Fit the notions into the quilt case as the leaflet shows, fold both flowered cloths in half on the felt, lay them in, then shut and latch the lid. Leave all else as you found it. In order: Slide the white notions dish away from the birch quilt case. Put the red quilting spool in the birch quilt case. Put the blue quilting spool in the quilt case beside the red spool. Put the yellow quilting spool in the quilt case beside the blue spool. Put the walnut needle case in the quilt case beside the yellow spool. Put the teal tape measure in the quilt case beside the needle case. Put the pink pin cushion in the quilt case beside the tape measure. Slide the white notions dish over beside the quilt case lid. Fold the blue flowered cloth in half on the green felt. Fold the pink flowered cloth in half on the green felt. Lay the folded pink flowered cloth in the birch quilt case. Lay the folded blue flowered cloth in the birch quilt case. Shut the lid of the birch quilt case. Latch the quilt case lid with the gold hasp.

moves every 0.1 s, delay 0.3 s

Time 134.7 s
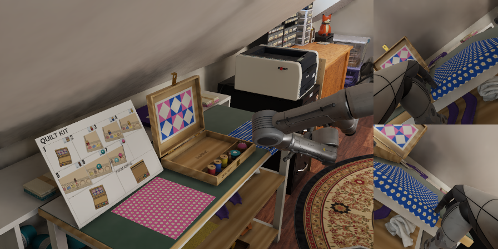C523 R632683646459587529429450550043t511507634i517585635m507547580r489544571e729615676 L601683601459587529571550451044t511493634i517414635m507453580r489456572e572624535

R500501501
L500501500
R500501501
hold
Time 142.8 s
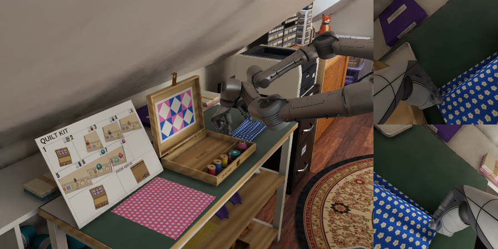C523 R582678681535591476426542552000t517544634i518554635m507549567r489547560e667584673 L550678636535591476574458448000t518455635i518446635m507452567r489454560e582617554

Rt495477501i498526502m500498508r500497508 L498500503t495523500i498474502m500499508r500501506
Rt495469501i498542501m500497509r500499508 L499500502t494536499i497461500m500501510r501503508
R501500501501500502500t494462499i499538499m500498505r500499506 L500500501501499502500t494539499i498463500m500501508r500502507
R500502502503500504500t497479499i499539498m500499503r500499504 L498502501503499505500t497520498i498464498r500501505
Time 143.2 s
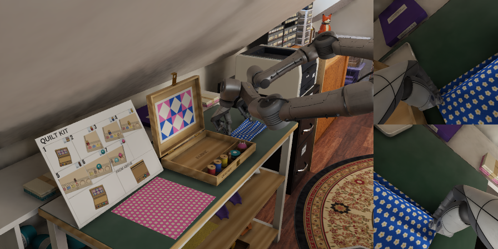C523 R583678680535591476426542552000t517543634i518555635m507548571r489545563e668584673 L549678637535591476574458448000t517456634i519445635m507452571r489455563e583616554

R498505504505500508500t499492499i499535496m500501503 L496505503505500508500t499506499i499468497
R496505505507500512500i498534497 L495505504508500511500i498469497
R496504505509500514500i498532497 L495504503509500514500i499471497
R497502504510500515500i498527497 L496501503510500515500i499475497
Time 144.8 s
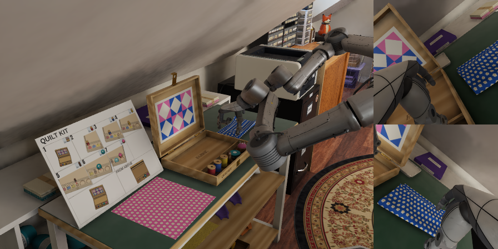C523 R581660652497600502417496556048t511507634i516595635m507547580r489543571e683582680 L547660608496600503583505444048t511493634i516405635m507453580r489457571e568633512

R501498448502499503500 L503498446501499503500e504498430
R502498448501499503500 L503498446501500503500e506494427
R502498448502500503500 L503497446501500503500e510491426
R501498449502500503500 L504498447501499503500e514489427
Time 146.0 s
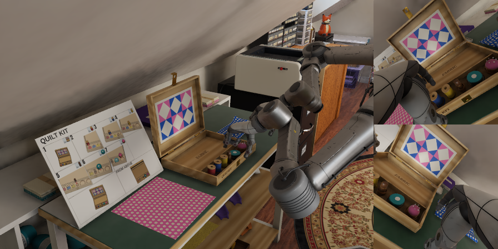C523 R579656600485598510418482554048t511507634i516595635m507547580r489543571e652594662 L547656555485598510582518446048t511493634i516405635m507453580r489457571e573631454

B500507500
B500516500
L500502500 B500525500
B500534500
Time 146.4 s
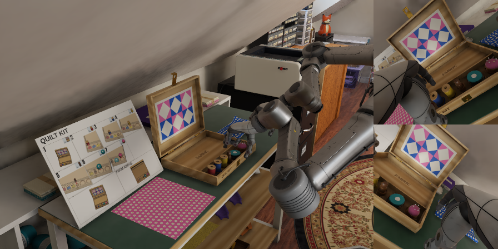C523 R579656600485598510418482554048t511507634i516595635m507547580r489543571e652594662 L547656555485598510582518446048t511493634i516405635m507453580r489457571e573631453

B500542500
B500550500
B499555500
B499560500
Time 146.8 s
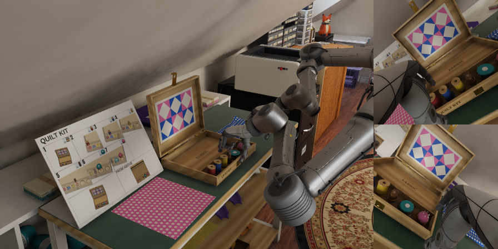C523 R572656591485598510418482554048t511507634i516595635m507547580r489543571e646594654 L541656545485598510582518446048t511493634i516405635m507453580r489457571e567631445

B500563500
B500566501
B499568501
B499568501
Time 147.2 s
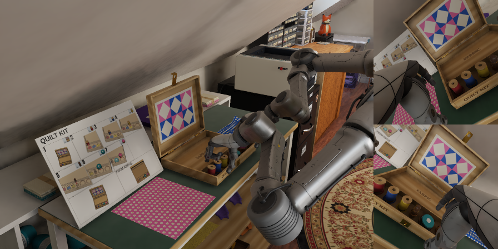C523 R559658573486599509418483555048t511507634i516595635m507547580r489543571e633594635 L527657528486599509582517446048t511493634i516405635m507453580r489457571e555631426

R502501502 B499567500
B500564500
B500560500
B499554501
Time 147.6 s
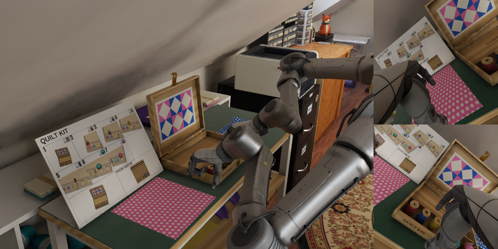C523 R542656547485598510418482554048t511507634i516595635m507547580r489543571e615594610 L511656501485598510582518446048t511493634i516405635m507453580r489457571e540630400

B500549501
B501542500
B501534500
B500525500
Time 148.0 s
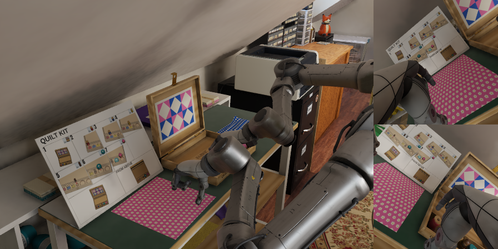C523 R530656527485598510418482554048t511507634i516595635m507547580r489543571e600594588 L498656482485598510582518446048t511493634i516405635m507453580r489457571e525630378

B499516500
B499507500
hold
hold
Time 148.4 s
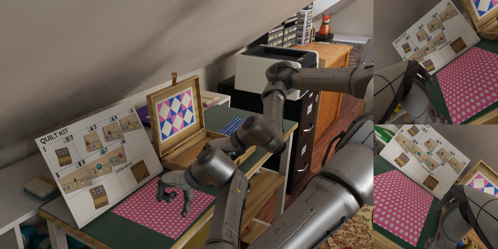C523 R521657516485598510418482554048t511507634i516595635m507547580r489543571e591594576 L490657471486598510582518446048t511493634i516405635m507453580r489457571e517630366

R503506499502500504500 L504506499502500504500
R505513497505501508500 L507513496505501508500
R508521495508501512500 L511521494508501512500
R509527495510501515500e496531485 L513526494510501515500
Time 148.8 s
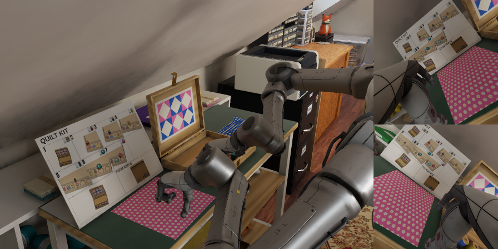C523 R521657516485598510418482554048t511507634i516595635m507547580r489543571e590594574 L489657470485598510582518446048t511493634i516405635m507453580r489457571e516630364

R509534496510502516500e496534482 L514534495510501516500
R509538496509502514500e498536481 L513538496509502514500
R506541497505501508500e501532484 L510541498506502509500
R503539499502500503500e503525489 L505540499
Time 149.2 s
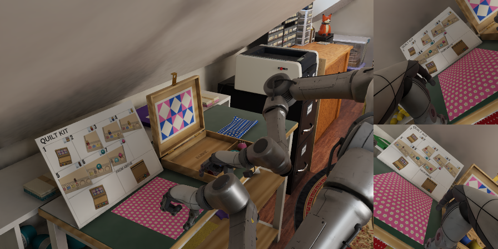C523 R523666514468592522424461552048t511507634i516595635m507547580r489543571e589604570 L492666468468592522577539449048t511493634i516405635m507453580r489457571e528639357

R501531501e503517493 L502532500
R502521500e503511496 L502522500
R506510497e502507497 L505510498
R510504495e502506498 L508504495
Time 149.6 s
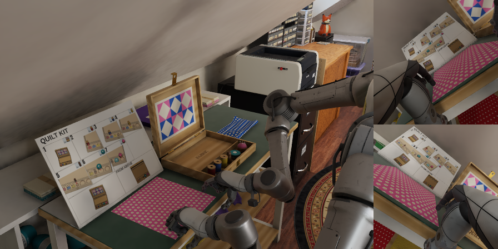C523 R524683513459587529429450549048t511507634i516595635m507547580r489543571e589617563 L495683467459587528571550450048t511493634i516405635m507453580r489457571e543649353

R512502493i501493501e502506498 L510502494i501506501
R515501492i501490501e502506498 L512501492i501510502
R516501490i501488501e502507497 L513501491i501512502
R515501490i501486501e501506497 L513501492i501514502
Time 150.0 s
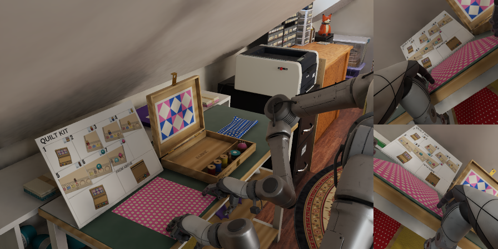C523 R526686512458586529429449549052t511507634i516603634m507547580r489543571e589621561 L497686466459586529571551450052t511493634i515398634m507453580r489457571e547651352

R514501492i501484501 L511501493i501515501
R512500493i501483501 L509500494i501516501
R508494496i501482501 L506494496i501517501
R504489498i501482501 L504489498i501517500
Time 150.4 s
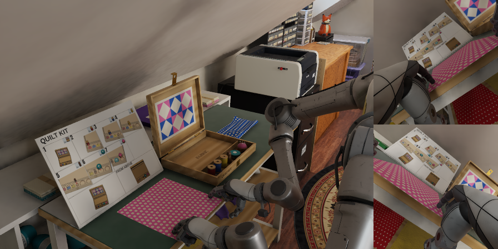C523 R532686508458586529429449549051t511507634i516602634m507547580r489543571e590623560 L501686463458586529570551451052t511493634i516398635m507453580r489457571e550650349

R502491500i501486501 L502491500i501514500
Ri500494500 Li501506500
Ri499502500 Li500494500
Ri499504500 Li499490500
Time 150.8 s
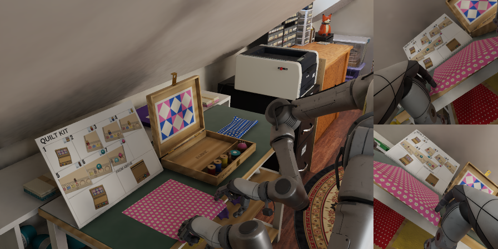C523 R534684507459587528429450549043t511507634i517586636m507547580r489543571e590624560 L503684462459586529571550450044t511493634i517414635m507453580r489457571e551649347

Ri499507500 Li499490500
Ri500507500
R501498500i500506500 L501498499
R501497499 L501497499
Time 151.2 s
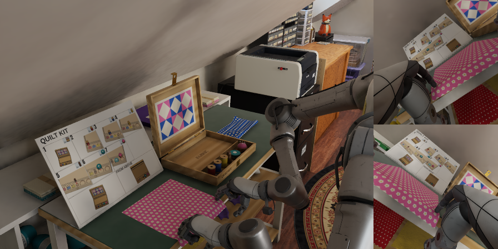C523 R534683507459587528429450549044t511507634i516587636m507547580r489543571e590624560 L503683462459587529571550450046t511493634i517409636m507453580r489457571e550649347

R501497499
hold
hold
hold
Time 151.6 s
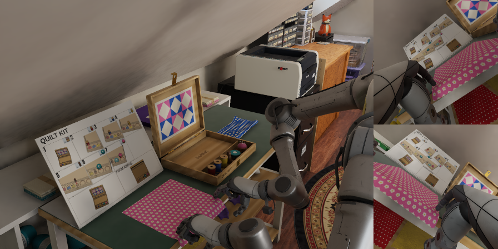C523 R534683506459587528429450549047t511507634i516594636m507547580r489543571e590624560 L503683462459587529571550450048t511493634i516405636m507453580r489457571e550649347

hold
R501503500504500506500t500499500i500502500 L501502500504500506500t500499500e510505499
R501506500508500512500t500502500i500498500 L501505500508500512500t501496500i500504500
R501507500509500515500t500503500e507523488 L501506500510500514500t501495500
R500505501509500515500e513527489 L500505501510500514500i500504500
R499505502510500514500t500503500i500498500e514526490 L499504502509500515500t501496500i500504500e515509504
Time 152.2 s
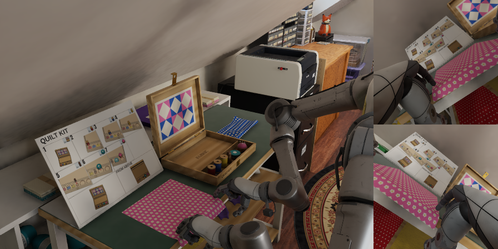C523 R534684507455583532431445547048t511507634i516595636m507547580r489543571e590624559 L503683462455583532568555452048t511493634i516406636m507453580r489457571e552649347

R498504502510500514500i500498500e515525490 L499504502509500515500t501496500i500504500e506507506
R498504502509500515500t500502500i500497500e517525490 L499504502510500514500i500505500
R499503502509500515500t500502500e517524490 L498503502510500514500t501497501i500505500
R499503502510500514500i500497500e515521490 L498502502510500514500i500505500
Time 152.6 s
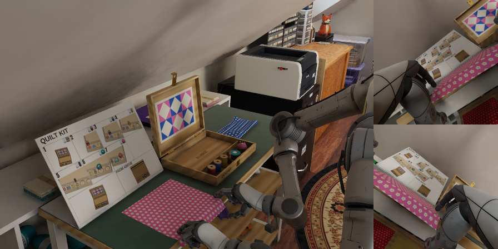C523 R532685507439567542445426538043t512510634i516592636m507547580r489543571e594634554 L501684463439567542555574462039t512487634i516411636m507453580r489457571e561654347

R499503502510500514500t500502500i500497500e513519489 L498501502509501514500i500505500
R498502502509499515500i500496500e512517488 L499501503509501514500t500499500i500505500
R499501502508499514500t500502500i500496500e511515489 L499500502509500513500t501498500i500506500
R500498502506500509500t500502500i500495500e508510494 L500498502506500509500t501496500i500506500
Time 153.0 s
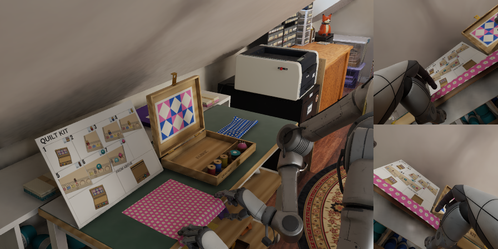C523 R531686508428547551462411526039t512512634i516588636m507547580r489543571e600644550 L500685464427546550538589474033t513484634i516417636m507453580r489457571e560656350

R501496501t500502500i500494500 L500495501t501496500i500506500
R502495500500500500500t500502500i500493500e506503503 L501494499t501495500i500506500
R504494498t500502500i500493500e508504503 L503495498t501495500i500506500
R506495498t501503500i500493500e508504502 L504496498t501494500i500506500
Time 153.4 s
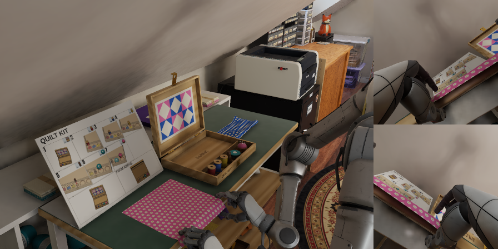C523 R530685509421529555476404516035t513514634i516583636m507547580r489543571e604650545 L499685465421529555524596484026t513481634i517424636m507453580r489457571e557658356

R506494497t501504500i500493500e507504501 L504495498t501494500i500506500
R506495497t501505500i500493500e508505501 L504496498t501494500i500506500
R505496498t501505500i500492500e507505501 L504496498t501494500i501507500
R504497499t501505500i501492499e507504500 L503497499t501494500i501507500
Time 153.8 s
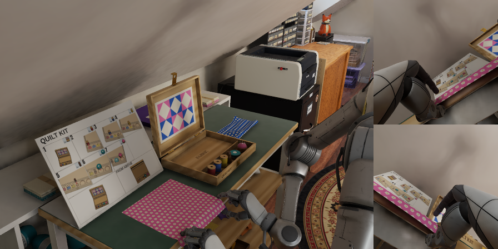C523 R531683508422530554476404517027t513517634i516574636m507547580r489543571e607652546 L500683464421529555524596483016t514475635i517432636m507453580r489457571e557658354

R502498499t501505500i501492499e507504499 L502498500t501494500i501507500
R500500500t501505500i501493500e507504499 L502500500t501494500i501507499
R499501501t501505500e506504499 L501501500t501495500i500505499
Rt501506500i500495500e504503500 Lt501495500
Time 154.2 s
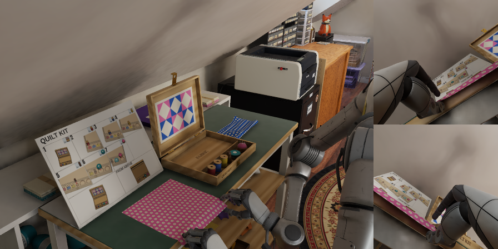C523 R533682507422530555476404517016t514523634i517564636m507547580r489543571e610654546 L501682463421529555524596483005t516467635i518440636m507453580r489457571e558657353

Rt501506500i501495499 Lt501495500i500501500
Rt501506500 Lt501495500i501504499
R501498501t501505500i500498500 L501498501t501494500
R500492502499500498500t501505500e504499505 L499491502499500498500t501493500
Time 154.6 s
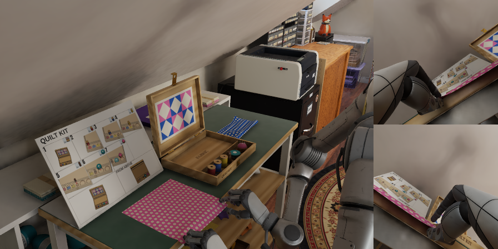C523 R532682507421530554476404517007t515530634i518558636m507547580r489543571e613655546 L501682463421529555524596483000t517461635i518445636m507453580r489457571e558657353

R497484503497500496500t501505500i500497499e509500509 L497484503497500495500t501492499
R495482505495500494500t501505500i501496499e512501510 L495481504495500494500t501489497i501508498
R492483506495500493500t501505500e513501509 L493483505495500493500t503476491i504521491m500500497r500500497
R491485507495500492500t501506500e512501507 L491485506495500492500t504465483i506533482
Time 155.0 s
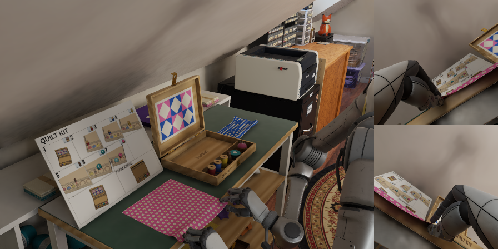C523 R532680508422532554474405518000t516536634i518555636m507547580r489543571e613655547 L500680464422532554526595482000t517458636i518445636m507453580r489457571e558657353

R490487507494500492500t501507500e507499507 L491487507494500492500t505461480i508537479m500500496r500500497
R491490507495499493500t501508499 L493489506495500493500t505462480m500500497r500500497
R493492506497499495500t501505498i500498499 L495491505496500494500t505462480m500500497r500500497
R497495503498500498500t502518494i502484494m500500498r500500498 L498494503t505462480m500500497r500500497
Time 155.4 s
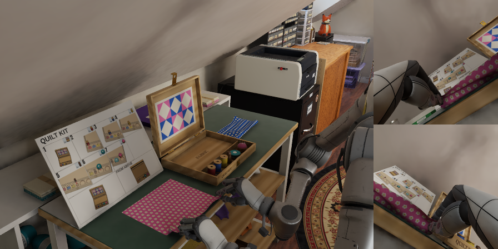C523 R528674510427545551463411525000t517539635i519554635m507547580r489543571e618656550 L497674466426544551536590475000t517457636i518444636m507453578r489457569e558655351

Rt504531487i505472486m500500496r500500497 L500497501t505461480m500500497r500499497
Rt505541480i507465479r500500497 Lt505461480m500500497r500499497
Rt505540480m500500497r500500497 Lt505461480m500500497r500499497
Rt505540480m500500497r500500497 Lt505461480m500500497
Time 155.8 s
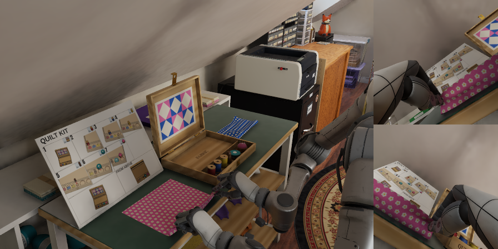C523 R525672512430552549458414530000t517540635i518553635m507547579r489543570e619654553 L495672467430552549543585470000t517458635i518445636m507453573r489456565e558656351

Rt505540481i507465479m500500497r500500497 Lt505461480m500499497r500499498
Rt505539481m500500497r500500497 Lt505461480
Rt505540480m500500497r500501497 Lt505461480m500499499r500498499
R501499501t505541480m500500497r500501497 Lt505461480m500499499
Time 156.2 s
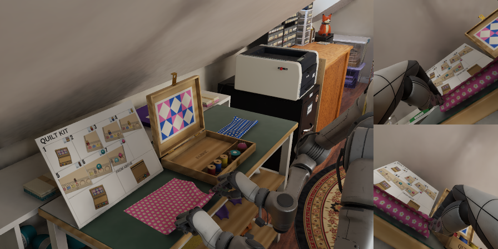C523 R526672512429552549458414530000t517541635i519552635m507547575r490543566e619654552 L495672467430552549542586470000t517458635i518445636m507453570r489455562e558656351

Rt506541480m500500497 Lt505461480
Rt506542480m500501497r500501498 Lt505461480
Rt506542480 Lt505461480
Rt506542480m500501499r499501499 Lt505461480
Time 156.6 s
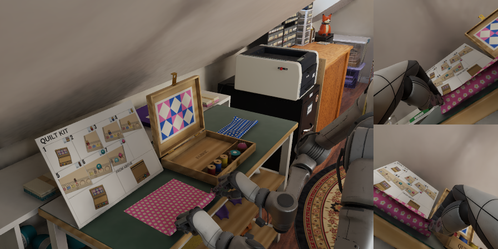C523 R526672512429551549458414529000t517539636i519551634m507547571r489544562e619655552 L495672467430552549542586470000t517458635i518445636m507451568r489453560e558656351

Rt506542480m500501499r499502499 Lt505461480
R501499501500500499500t506542480 Lt505461480
R497496503498500497500t506542480 L497496503498500497500t505461480
R493491506496500494500t506542480 L492491506496500493500t505461480
R488486510493500489500t506542480 L487485509493500489500t505461480
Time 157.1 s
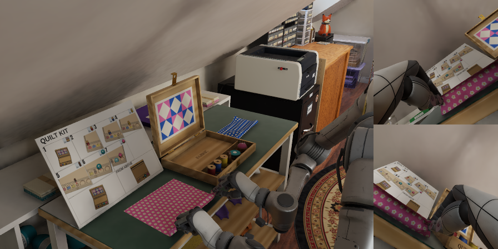C523 R526672512429552549458414530000t517540636i519551634m507548568r489546560e619654552 L495672467430552549542586471000t517458635i518445636m507451567r489453560e558656351

R484483512490500486500t506542480e491488511 L484482511491500487500t505461480
R482481513489500485500t506542480e488486510 L482480514490500485500t505461480
R481481513489500484500t506542480e487485509 L481481515489500484500t505461480
R481483514490500484500t506542480e486485507 L482484514488500484500t505461480
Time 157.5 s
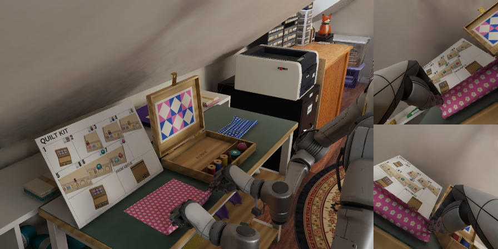C523 R522669515436563544448422536000t517540636i519551634m507549568r488547560e618653554 L490669470436563545552578464000t517458636i518445635m507451567r489453560e556656353

R481486514490500485500t506542480e485485506 L482487514488500484500t505461480
R481491514490500485500t506542480e485486505 L481491514488500484500t505461480
R481496515489500484500t506542480e484485504 L480495515489500484500t505461480
R480498515489500484500t506542480 L480499515489499484500t505461480
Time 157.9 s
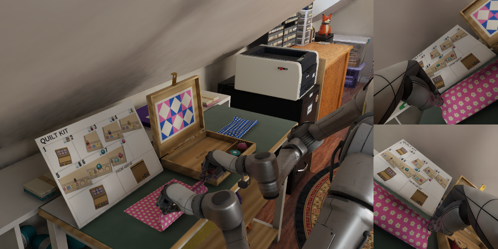C523 R514663520453582533432443547000t517540636i519551634m507549568r488547560e613647558 L483663476453582533567558453000t517458636i518445635m507451567r489453560e538650359

R480500515489500484500t506542480 L479500515489499484500t505461480
R480501515489500485500t506542480 L480500515489500483500t505461480
R480501515489500485500t506542480 L480500514489500483500t505461480
R480502515490500485500t506542480 L480502514489500484500t505461480
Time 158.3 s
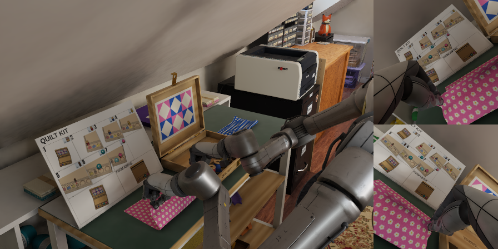C523 R506662526474595518422468554000t517540636i519551634m507549568r488547560e606640560 L475662481473594519578533446000t517458636i518445635m507451567r489453560e520639370

R480504515490500485500t506542480 L480504515490500485500t505461480
R481508514490500485500t506542480e478481494 L481508514490500486500t505461480
R482511513490500486500t506542480e478481492 L482511513491500486500t505461480
R483514512491500487500t506542480e478483489 L483514512491500487500t505461480
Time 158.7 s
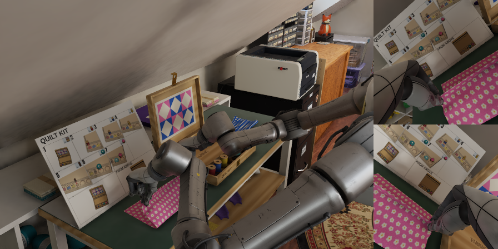C523 R498664532496600503418495557000t517540636i519551634m507549568r488547560e598634559 L466664487496600502582505443000t517458636i518446635m507451567r489453560e508630383

R484517512492500488500t506542480 L484516512491500487500t505461480
R485518512492500488500t506542480 L484518512491500487500t505461480
R485518512492500488500t506542480 L484517512492500488500t505461480
R487515510493500490500t506542480 L487515510493500491500t505461480
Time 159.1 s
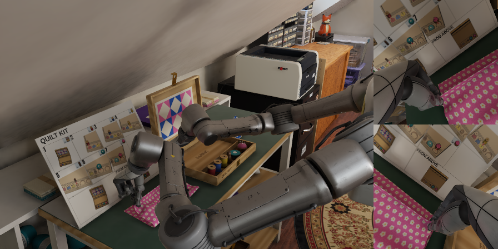C523 R491670537517598488420521556000t517540636i519551634m507549568r488547560e589626556 L459670492517598488580480444000t517458636i518446635m507451567r489453560e502624397

R491511507495501493500t506542480 L491511507495500493500t505461480
R496505504497501496500t506542480 L495505504497499496500t505461480
Rt506542480 Lt505460480
Rt506542480 L502498500500500501500t505460480
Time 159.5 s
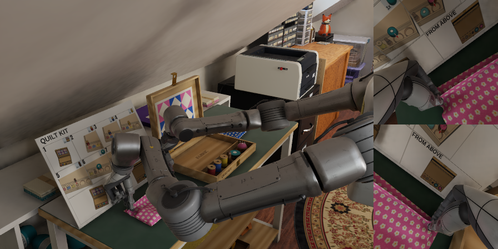C523 R485677541533592477425540552000t517540636i519551634m507549568r488547560e579619548 L453677496533592477575460447000t517458636i518446635m507451567r489453560e500620414

R502498500501500501500t506542480 Lt505460480
R502499500t506542480 Lt505460480
Rt506542480 Lt505460480
Rt506542480 Lt505460480
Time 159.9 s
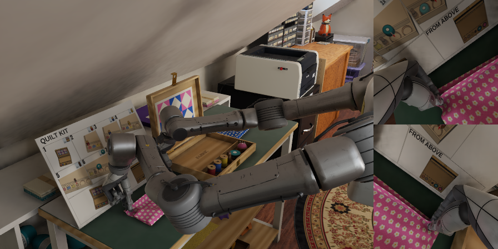C523 R484678542535590475426543552000t517540636i519551634m507549568r488547560e575617544 L453678497535590476574457448000t517458636i518446635m507451567r489453560e500619419

Rt506542480 Lt505460480
Rt506541480i507468480 Lt505461480i507534480
R505499498t503529487i504480489m500499503r501499502 L501499501t503472487i504523488m500501503r500501502
R507499497t500506496i499504500m500498508r500499505 L500499501t500495496i500497499m500502508r500503507
R506499498t499491498i498519501m500499507r501496508 Lt498511498i498481501m500501507r500501507
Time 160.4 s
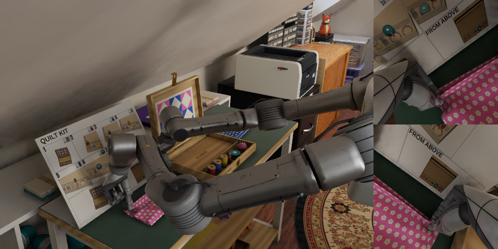C523 R484678542534591476426542552000t517540636i519551634m507549568r488547560e576617545 L453678497535591476574458448000t517458636i518446635m507451567r489453560e500619419

Rt498488499i497522501m500500507r500498508 L501498500500500501500t498513499i497481500m500501508r500502508
R501498500502500503500t498487500i498519500m500500506 L500498501502500503500t498514500i498484500m500500503
R500498500504500506500t499495500i498514501m500499504r500500503 L499499501504500507500t499506500i498488500m500500502
R499499502507500510500i499511501m500500502 L498499502507500511500t500501500i499490501m500500502r500500501
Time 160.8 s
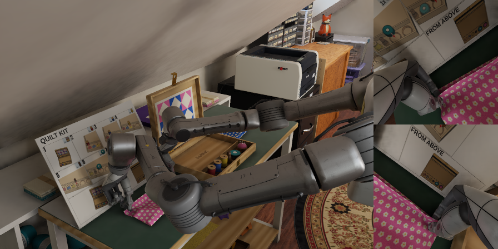C523 R485678541534591476426542552001t516537634i518561635m507547575r489544567e577619546 L452678497535591476574458448001t516462634i518438635m507453575r489455567e500619419

R498499503509500513500 L497499502509500514500i499491501
R498499503510500515500i499507501 L497496502510500515500m500500502e505511476
R499494502509500515500i499505501 L499491501510500515500i499495501e504509477
R502477499507499512500i500500501e511503514 L504473498508500511500i500502501
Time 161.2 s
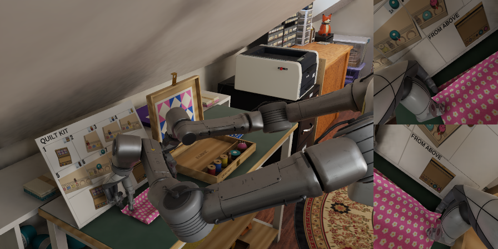C523 R484677542525595483422530555016t515528634i516573634m507547580r489543571e580621548 L451677498524596483578471445016t515472634i516427634m507453579r489457571e501621415

R508461495505500508500i500495500e508495515 L511459494506500507500i500505500
R519460486504500505500i500494500e509496514 L524461487504500505500i500506500
R530471478502500503500 L536475479
R537483473 L542487474i500502500
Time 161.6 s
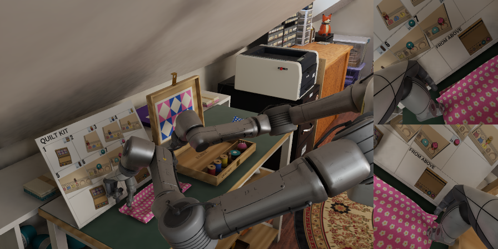C523 R483672542507600495418508557018t515528634i516579636m507547580r489543571e587626554 L450670499506600495582492443018t515471634i516422636m507453580r489456571e502624404

R537492472 L542493474
R531498477i500499500 L536498479
R522499484 L526499486
R512500492 L514500493
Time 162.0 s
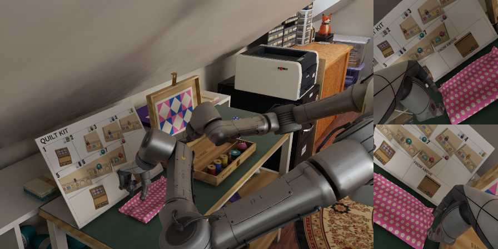C523 R495661533502600498418503557016t515528634i516574636m507547580r489543571e592628559 L464661490502600498582497443016t515471634i516427636m507453580r489456571e503623391

R505500498
hold
L501499500500500500500
hold
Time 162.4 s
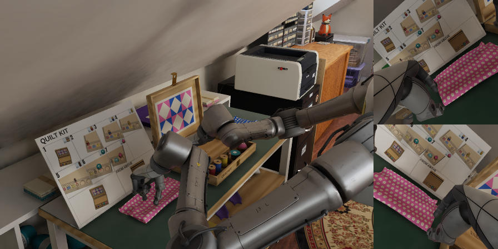C523 R502661527502600498418503557016t515528634i516573636m507547580r489543571e596632559 L473661484503600498582497443015t515471634i516427636m507453580r489456571e505625384

R500500500 L500499501
R492504505499500499500 L493503507499500498500
R482509511498500496500e489490497 L485509515497500496500
R469515519496500494500e481484493 L475515525495500494500
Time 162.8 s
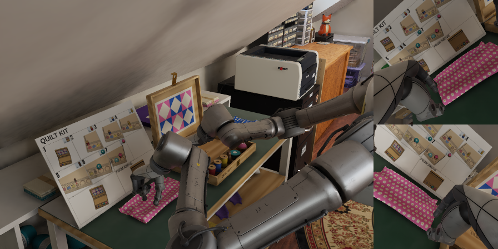C523 R502661527503600498418504557016t515528634i516573636m507547580r489543571e596632559 L473661484503600498582496443015t515471634i516427636m507453580r489456571e505625383

R462519522495500493500 L469519529495500493500
R469525518495500495500 L475524524496500495500
R482528511497500497500 L485527514498500497500
R494524505 L495523505
